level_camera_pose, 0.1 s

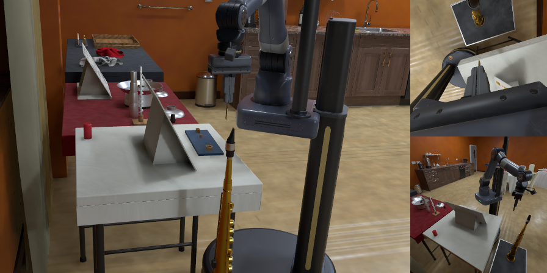R 80 318 1253, 3 100 1, -97 3 -25, 0. Base. Camera 638, 2 33 94, 100 -5 0
R520580563503600501403503475000 B500500500

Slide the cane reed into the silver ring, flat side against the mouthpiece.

R522576551503600501403503475000
